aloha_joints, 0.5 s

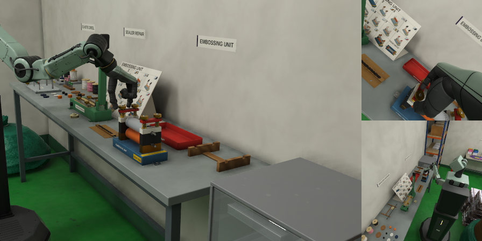R joints -30 50 65 33 -97 -56, 621 451 182, 0 0 -100, -10 100 0, 22, tips 19 28 149, 19 86 150, 8 52 90, -14 49 79. Torso joints 617. Base. Camera 1986 -219 534, -79 55 -26, 57 82 3
[-0.525, 0.876, 1.134, 0.581, -1.690, -0.979, 0.19, 0.019, 0.028, 0.149, 0.019, 0.086, 0.150, 0.008, 0.052, 0.090, -0.014, 0.049, 0.079, 0.617, 0.000, 0.000, 0.000]

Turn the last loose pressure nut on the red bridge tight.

[-0.465, 0.879, 1.131, 0.601, -1.718, -1.024, 0.19, 0.019, 0.028, 0.149, 0.020, 0.084, 0.150, 0.008, 0.052, 0.090, -0.014, 0.049, 0.078, 0.617, 0.000, 0.000, 0.000]
